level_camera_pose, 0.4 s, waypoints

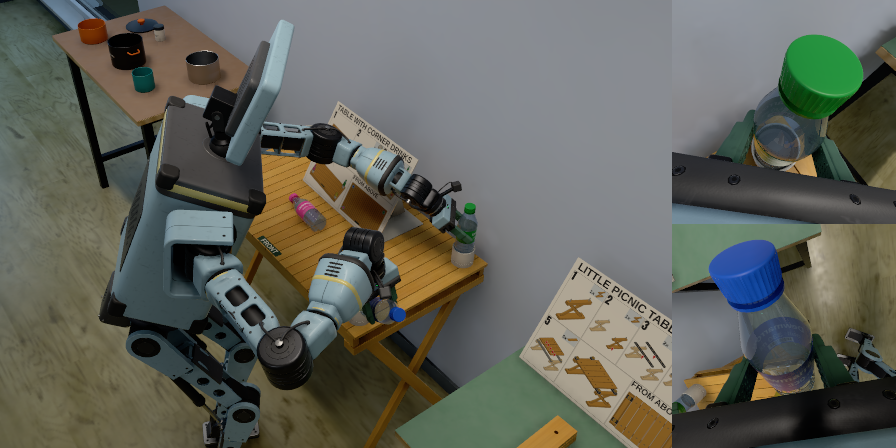R 96 1249 1207, 22 98 0, -82 18 -54, 56. L 372 1398 1666, 75 65 -12, -16 1 -99, 56. Base. Camera 2251, -1 63 77, 100 1 0
R524812552522598500418518446056 L593849667575565488484501401056 B500500500

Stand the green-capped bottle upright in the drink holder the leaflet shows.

R524812552522598500418519446046 L593856667575565488484501401046
